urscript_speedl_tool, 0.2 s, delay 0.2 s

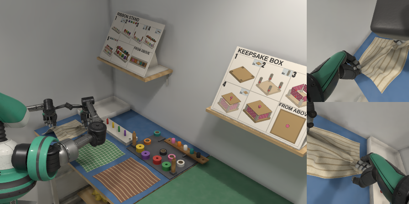R -416 1130 1794, 4 99 -14, -37 15 92, 30, tips 15 24 124, 21 69 125, 4 70 126, -12 70 122, -28 71 109. L -584 1086 1723, 1 100 1, 34 1 -94, 0, tips 15 -44 124, 21 -58 125, 4 -56 125, -13 -52 122, -27 -54 109. Base. Camera 1165, 0 47 88, 100 -1 0

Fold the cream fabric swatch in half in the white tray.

speedl(in_tool([0.028, -0.040, 0.023, 0.00, 0.00, 0.00]), a=5) # right
rq_move(176) # right
set_thumb([0.000, 0.000, 0.000]) # right
set_index([0.000, 0.000, 0.000]) # right
set_middle([0.000, 0.000, 0.000]) # right
set_ring([0.000, 0.000, 0.000]) # right
set_little([0.000, 0.000, 0.000]) # right
speedl(in_tool([0.000, 0.000, -0.005, 0.19, 0.44, 0.00]), a=5) # left
rq_move(254) # left
set_thumb([0.000, 0.000, 0.000]) # left
set_index([0.000, 0.000, 0.000]) # left
set_middle([0.000, 0.000, 0.000]) # left
set_ring([0.000, 0.000, 0.000]) # left
set_little([0.000, 0.000, 0.000]) # left
set_base([0.000, 0.000, 0.00])
